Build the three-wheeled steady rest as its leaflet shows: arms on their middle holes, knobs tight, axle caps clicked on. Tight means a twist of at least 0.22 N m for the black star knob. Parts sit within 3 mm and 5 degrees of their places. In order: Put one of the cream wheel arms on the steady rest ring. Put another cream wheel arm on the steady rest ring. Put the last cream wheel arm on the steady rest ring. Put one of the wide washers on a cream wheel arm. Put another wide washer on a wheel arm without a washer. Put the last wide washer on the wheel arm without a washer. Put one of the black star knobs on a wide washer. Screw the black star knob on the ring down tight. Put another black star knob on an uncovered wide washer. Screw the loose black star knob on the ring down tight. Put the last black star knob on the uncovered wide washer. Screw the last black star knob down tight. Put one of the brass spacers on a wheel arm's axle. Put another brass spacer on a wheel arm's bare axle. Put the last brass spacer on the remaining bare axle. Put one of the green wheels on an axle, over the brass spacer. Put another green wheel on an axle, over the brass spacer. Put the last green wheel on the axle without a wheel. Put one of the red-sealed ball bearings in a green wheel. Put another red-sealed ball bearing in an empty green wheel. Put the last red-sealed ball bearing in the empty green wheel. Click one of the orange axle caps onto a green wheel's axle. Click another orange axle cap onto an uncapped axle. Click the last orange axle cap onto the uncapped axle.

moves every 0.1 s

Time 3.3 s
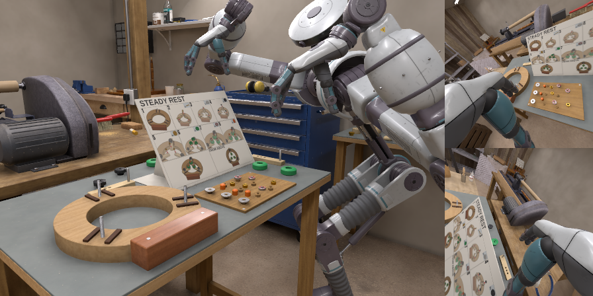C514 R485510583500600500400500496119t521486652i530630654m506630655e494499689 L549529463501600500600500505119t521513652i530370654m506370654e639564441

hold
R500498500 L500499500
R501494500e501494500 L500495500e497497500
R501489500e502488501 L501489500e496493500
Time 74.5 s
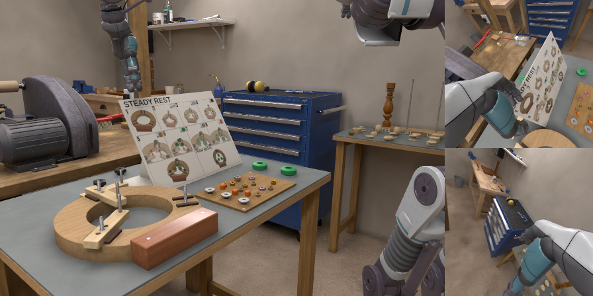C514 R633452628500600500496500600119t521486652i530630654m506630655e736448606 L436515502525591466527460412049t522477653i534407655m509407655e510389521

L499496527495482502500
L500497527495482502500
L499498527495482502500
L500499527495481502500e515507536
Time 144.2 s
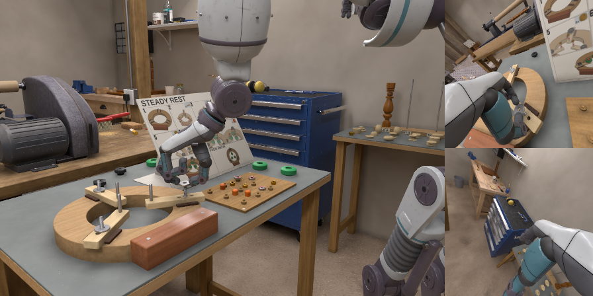C514 R633452628500600500496500600119t521486652i530630654m506630655e736448606 L475575449500600500599500488010t524465633i527423636m509444580e513410421

L500503500t501497499
L500503500
L501503500
L501502500
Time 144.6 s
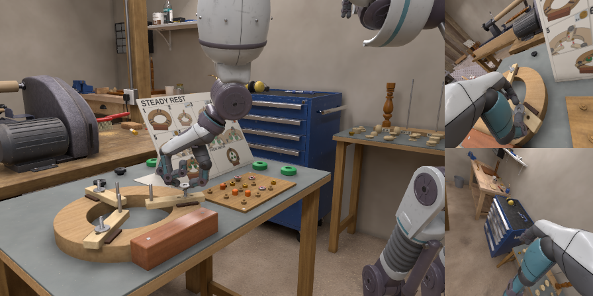C514 R633452628500600500496500600119t521486652i530630654m506630655e736448606 L475576449500600500599500488011t525465633i527423636m509444580e512412421

L500501500
L500501500
hold
hold
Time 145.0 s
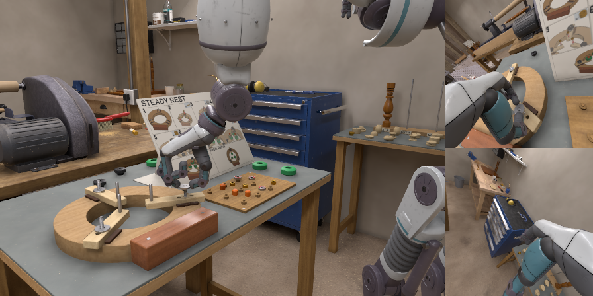C514 R633452628500600500496500600119t521486652i530630654m506630655e736448606 L475576449500600500599500488011t525465633i527423636m509444580e512412421

hold
L500504500
L500508500
L500509500
L500508500
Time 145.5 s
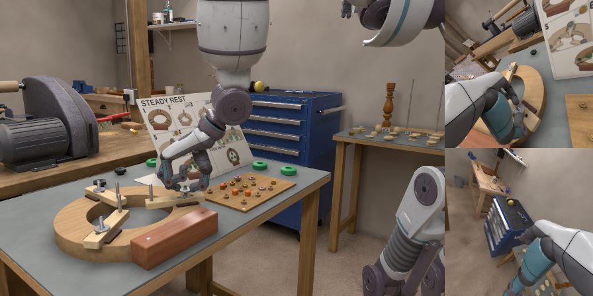C514 R633452628500600500496500600119t521486652i530630654m506630655e736448606 L475579449500600500599500488011t525465633i527423636m509444580e511415421

L500507500
L500506500
L500504500
L500503500
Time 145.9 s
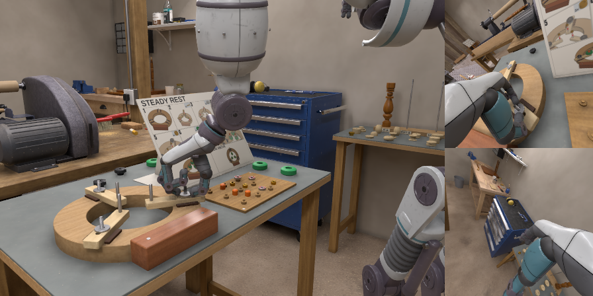C514 R633452628500600500496500600119t521486652i530630654m506630655e736448606 L475581449500600500599500488011t525465633i527423636m509444580e510417420

hold
hold
Lt500498499i500502499
Lt500499500i500501500
